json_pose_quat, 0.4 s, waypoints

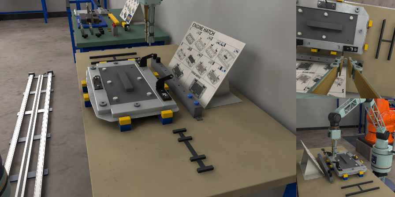R 831 375 207, 2 1 -100, 0 100 1, 18. Camera 468 -842 558, 24 84 -48, 96 -28 0
{"arm": {"position": [0.831, 0.375, 0.207], "rotation": [0.011, 0.002, 1.000, 0.003], "gripper": 0.018}}

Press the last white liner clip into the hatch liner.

{"arm": {"position": [0.749, 0.380, 0.158], "rotation": [-0.001, -0.003, 1.000, 0.001], "gripper": 0.008}}
